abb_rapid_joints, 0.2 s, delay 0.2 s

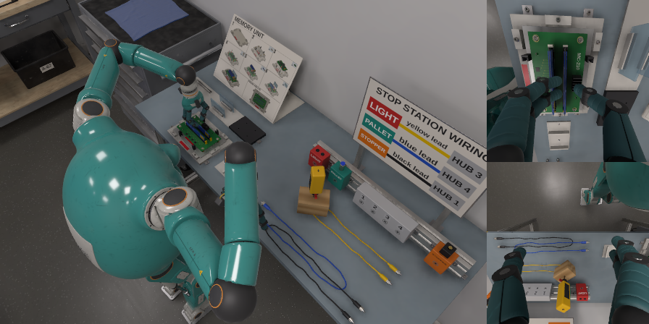R joints 94 126 -46 143 137 -100 -42, 169 -329 293, 1 0 -100, 0 100 0, 126, tips 0 -75 146, 12 74 147, -12 74 147. L joints 80 68 -69 122 -92 84 67, 386 191 90, 5 -2 -100, 100 -8 5, 17, tips 0 18 145, 12 -17 146, -12 -16 147. Torso joints 484. Base. Camera -161 -735 1206, 38 46 -80, 73 -68 -4
T_ROB_R: MoveAbsJ [93.7,125.6,-45.6,143.0,137.3,-99.6,-42.1], vmax, fine, tool0;
T_ROB_R: g_MoveTo 126.1;
T_ROB_R: Set_thumb [0.0,-74.9,145.6];
T_ROB_R: Set_index [11.5,73.7,146.7];
T_ROB_R: Set_middle [-11.5,73.7,146.7];
T_ROB_L: MoveAbsJ [80.4,68.0,-69.1,122.3,-91.9,83.8,67.3], vmax, fine, tool0;
T_ROB_L: g_MoveTo 17.0;
T_ROB_L: Set_thumb [0.0,17.6,144.9];
T_ROB_L: Set_index [11.5,-17.1,146.0];
T_ROB_L: Set_middle [-11.5,-16.0,146.8];
Set_torso [484.1];
Set_base [0.0,0.0,0.0];

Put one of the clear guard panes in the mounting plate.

T_ROB_R: MoveAbsJ [93.7,125.6,-45.7,143.0,137.3,-99.6,-42.1], vmax, fine, tool0;
T_ROB_R: Set_index [11.5,73.6,146.8];
T_ROB_R: Set_middle [-11.5,73.6,146.8];
T_ROB_L: MoveAbsJ [82.0,62.9,-69.2,100.3,-89.7,86.4,51.2], vmax, fine, tool0;
T_ROB_L: g_MoveTo 17.7;
T_ROB_L: Set_thumb [0.0,18.9,144.6];
T_ROB_L: Set_index [11.5,-16.5,147.0];
T_ROB_L: Set_middle [-11.5,-16.7,146.8];
Set_base [0.0,0.1,0.0];
